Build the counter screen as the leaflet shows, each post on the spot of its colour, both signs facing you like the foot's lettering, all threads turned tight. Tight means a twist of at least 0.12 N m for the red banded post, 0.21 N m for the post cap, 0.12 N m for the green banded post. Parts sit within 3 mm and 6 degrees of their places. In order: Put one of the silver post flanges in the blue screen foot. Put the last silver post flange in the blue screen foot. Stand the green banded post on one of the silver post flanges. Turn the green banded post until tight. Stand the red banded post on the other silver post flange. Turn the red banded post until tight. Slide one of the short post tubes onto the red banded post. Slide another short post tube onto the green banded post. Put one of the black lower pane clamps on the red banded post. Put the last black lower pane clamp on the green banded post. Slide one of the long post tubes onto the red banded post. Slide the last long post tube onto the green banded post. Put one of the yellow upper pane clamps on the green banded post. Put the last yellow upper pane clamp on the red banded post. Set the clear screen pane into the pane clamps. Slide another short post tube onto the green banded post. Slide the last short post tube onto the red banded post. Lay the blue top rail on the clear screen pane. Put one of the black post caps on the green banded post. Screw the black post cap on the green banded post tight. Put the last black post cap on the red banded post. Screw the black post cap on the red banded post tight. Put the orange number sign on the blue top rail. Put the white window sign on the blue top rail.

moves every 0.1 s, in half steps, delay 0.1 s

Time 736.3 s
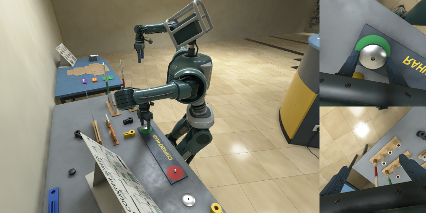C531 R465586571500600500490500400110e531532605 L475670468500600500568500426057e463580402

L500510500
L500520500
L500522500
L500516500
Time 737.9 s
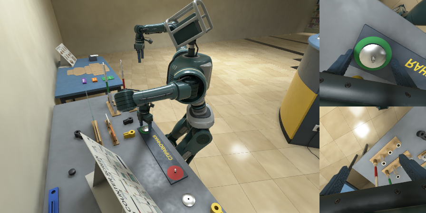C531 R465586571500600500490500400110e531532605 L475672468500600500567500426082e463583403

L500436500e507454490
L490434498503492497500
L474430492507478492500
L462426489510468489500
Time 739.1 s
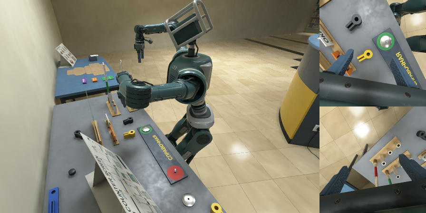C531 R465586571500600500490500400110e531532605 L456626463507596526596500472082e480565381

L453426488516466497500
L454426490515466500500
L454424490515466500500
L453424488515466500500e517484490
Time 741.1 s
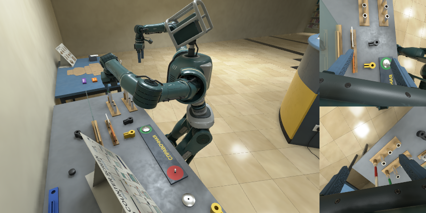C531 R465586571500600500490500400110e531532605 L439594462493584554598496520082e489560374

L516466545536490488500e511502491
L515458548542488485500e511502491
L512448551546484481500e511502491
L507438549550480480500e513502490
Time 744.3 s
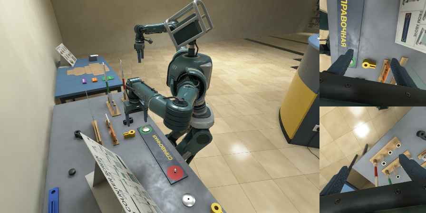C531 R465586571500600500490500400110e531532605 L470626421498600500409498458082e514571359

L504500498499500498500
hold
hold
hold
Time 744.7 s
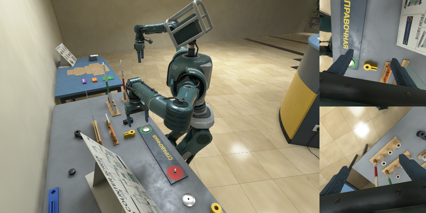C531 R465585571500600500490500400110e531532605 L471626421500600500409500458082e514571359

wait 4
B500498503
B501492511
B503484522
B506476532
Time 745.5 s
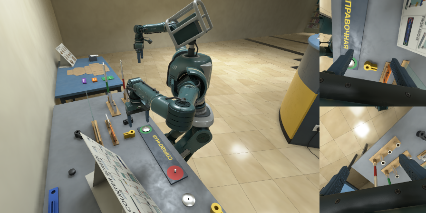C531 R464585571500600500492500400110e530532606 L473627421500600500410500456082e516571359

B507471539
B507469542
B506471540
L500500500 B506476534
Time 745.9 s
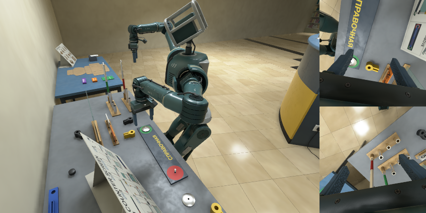C531 R453586573500600500504500400110e515532614 L479626425500600500416500446082e528571368

B504482525
B502490514
hold
hold
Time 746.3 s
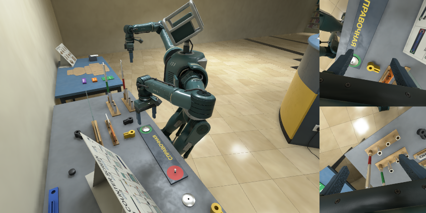C531 R447586573500600500510500401110e504532619 L482626427500600500419500441082e536571375

L499500498
hold
hold
hold
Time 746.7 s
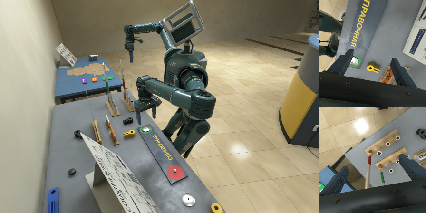C531 R447586573500600500510500401110e504532619 L482626427500600500419500441082e536571374

hold
R500496500 L500496500
R500484500e500484500 L500484500e500484500
R500468500e500466500 L500468500e500468500
R500456500e500456500 L500456500e500456500
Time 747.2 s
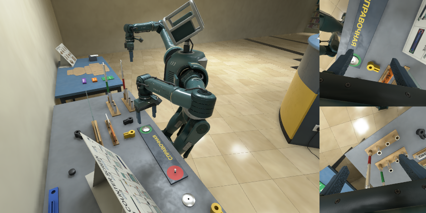C531 R447583573500600500510500401110e504531619 L482624427500600500419500441082e536570374

R500448500e501454497 L500448500e500454500
R500448500e501456497 L500448500e500456500
R500456500e500458500 L500456500e500460500
R500460500e500458500 L500460500e500458500
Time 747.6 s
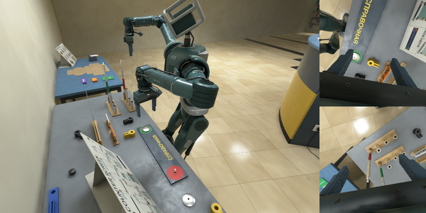C531 R447572573500600500510500401110e505522619 L482613427500600500419500441082e536560375

R500460500e500458500 L500460500e500458500
R500460500e500460500 L500460500e500458500
R500464500e499462503 L500466500e500460500
R500478500e497468503 L500476500e500466500
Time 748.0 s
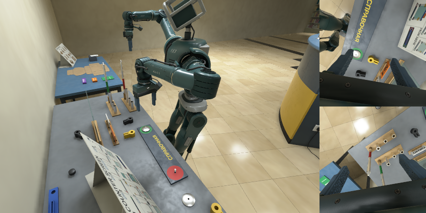C531 R447564573500600500510500401110e505513619 L482605427500600500419500441082e536552375

R500492500
hold
hold
hold
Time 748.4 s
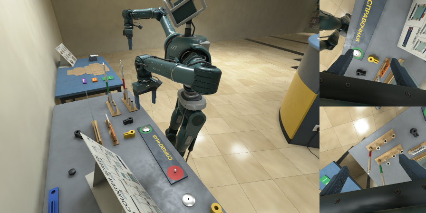C531 R447562573500600500510500401110e504509619 L482603427500600500419500441082e536547374

hold
L490520467497486497500
L479540435493472494500e509530496
L482550421492466493500e511540495
L486550421491464491500
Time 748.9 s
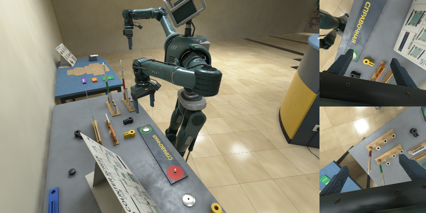C531 R447562573500600500510500401110e504509619 L480607420502600498425500433082e537550374

L493548422491464491500
L498546424492466493500
L506548425494466492500
L512548424493466490500
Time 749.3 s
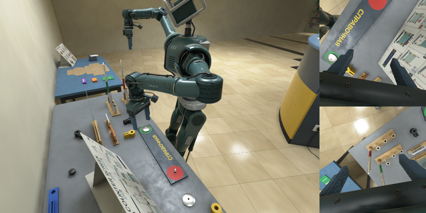C531 R447562573500600500510500401110e504509619 L478617403510599494445500416082e540555374

L517548426493464490500
L522548428495464489500
L530548430496466491500
L535546431496466491500
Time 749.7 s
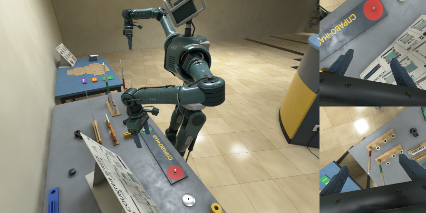C531 R447562573500600500510500401110e504509619 L482628388519598494469501405082e542557374

L542546433497466488500
L546546433499466487500
L553548432500466489500
L558548434498466490500
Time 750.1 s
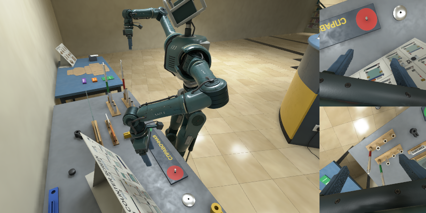C531 R447562573500600500510500401110e504509619 L490638373529596499494501400082e545559374

L565546435500466489500
L568546436500466489500
L571544439502466490500
L575544442502468490500
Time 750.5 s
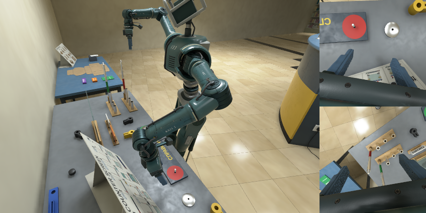C531 R447562573500600500510500401110e504509619 L504648359535593507520500402082e547560374

L578542445502470490500
L572538450503472492500
L545522469500482496500
hold
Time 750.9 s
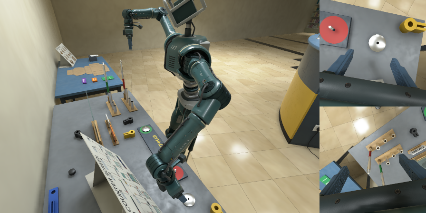C531 R447562573500600500510500401110e504509619 L520657347539590519542501409082e545561374

hold
hold
hold
hold
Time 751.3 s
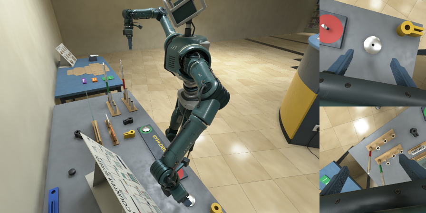C531 R447562573500600500510500401110e504509619 L522658346539590519544500410082e544561374

L513532505
L526562510502500499500
L532572512e467524504
L527566512e480528505
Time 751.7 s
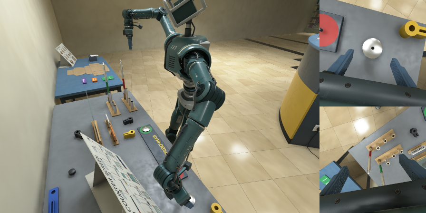C531 R447562573500600500510500401110e504509619 L525666347539590520544500410082e541562374

L525552511e488526503
L517536508e490518502
L508520503e497508503
R500500500
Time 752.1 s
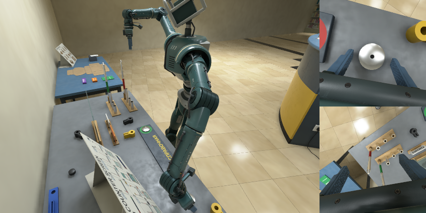C531 R447562573500600500510500401110e504509619 L530677349539590520544500410082e537568374

hold
hold
L501500502500500500460
L501500502500500500460
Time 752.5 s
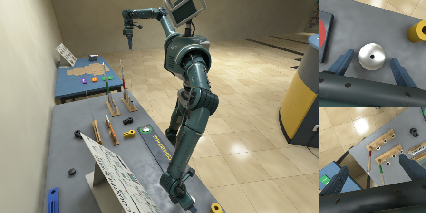C531 R447562573500600500510500401110e504509619 L530677349539590520544500410081e537568374

L500500500500500500460
L500500500500500500460
L500500500500500500460
L502500499500500500490
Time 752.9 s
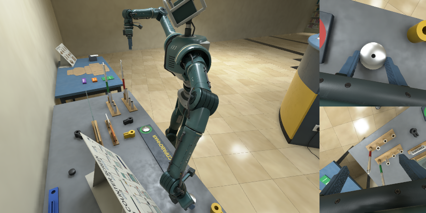C531 R447562573500600500510500401110e504509619 L530677349539590520544500410055e537568374

L502500499500500500490
L500500500500500500490
hold
hold
L500500500
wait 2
L500476500
L500452500
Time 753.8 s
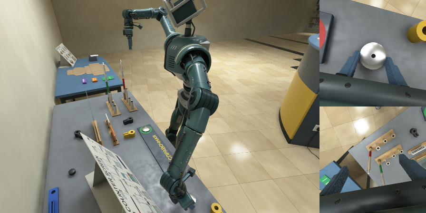C531 R447562573500600500510500401110e504509619 L530677349539590520544501410055e537568374

L500440500
L493444503500502500500
L457462513500508500500
L418482526502514499500
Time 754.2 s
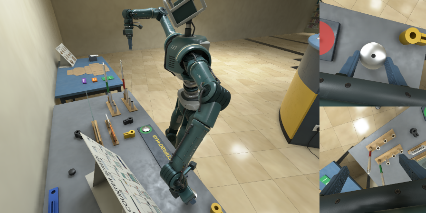C531 R447562573500600500510500401110e504509619 L529666349539590519544500410055e546562374

L399492539501520497500
L402492546499524498500
L416488556500528500500
L430486569501530502500
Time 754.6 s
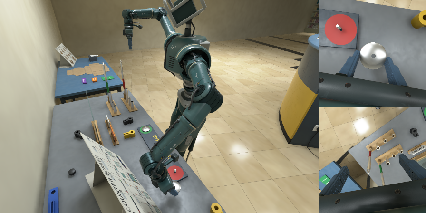C531 R447562572500600500510500401110e504509619 L510663357542590514531500405055e538564374

L464484580501534502500
L499484586500536500500
L540486583502532499500
L559488572502526499500
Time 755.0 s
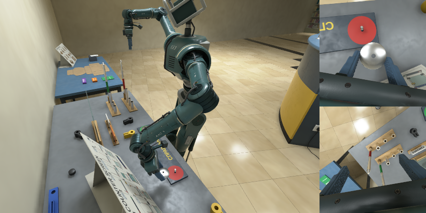C531 R447562573500600500510500401110e504509619 L502660373544590502506500400055e537563374

L544492544502516499500
L516498517
hold
hold
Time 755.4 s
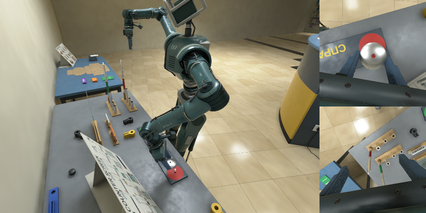C531 R447562573500600500510500401110e504509619 L510658383544590497493500400055e544562374

L520520500
L539538498
L536540497
L519532498
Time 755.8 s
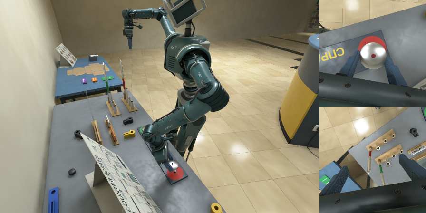C531 R447562573500600500510500401110e504509619 L514662383544590498493500400055e544562374

L506518499
L502506499
hold
hold
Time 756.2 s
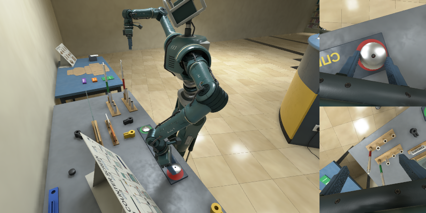C531 R447562573500600500510500401110e504509619 L517667382544590497493500400055e543563374

L500506500
L503512501498500501500
L503514501
L500512500
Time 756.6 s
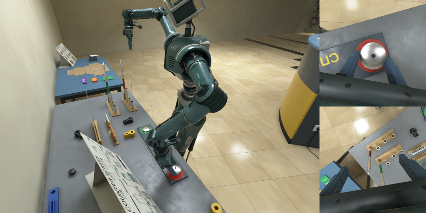C531 R447562573500600500510500401110e504509619 L517668383543590497493500400055e543563374

L499508498
hold
L500500500
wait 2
L500510500
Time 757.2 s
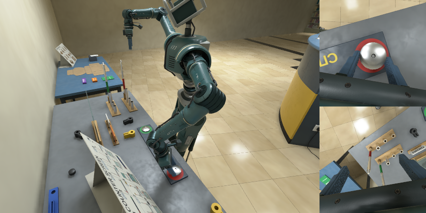C531 R447562573500600500510500401110e504509619 L517670382543590497493500400055e542564374

L500520500
L500520500
L500516500
hold
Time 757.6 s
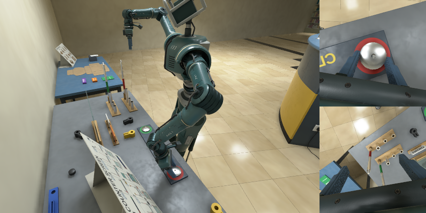C531 R447562573500600500510500401110e504509619 L517673382544590497493500400055e539565374

L500504500
hold
hold
L500502500500500500527
hold
